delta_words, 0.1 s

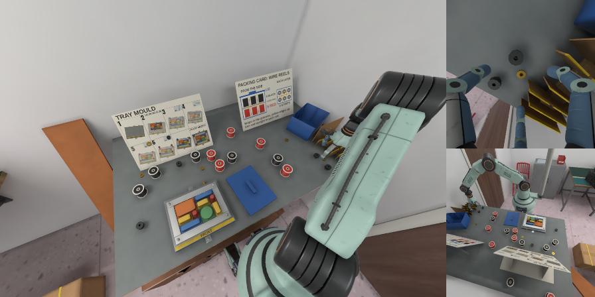R 565 634 471, 0 100 -1, 84 1 55, 104, tips 0 -63 147, 50 29 147, -51 29 147. Base. Head -25 52. Camera 1521, 0 79 62, 100 0 0

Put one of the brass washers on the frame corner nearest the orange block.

R left 1 down 28 cw 3 close 19t500508500i490494500m510494500 B500500500 E500499
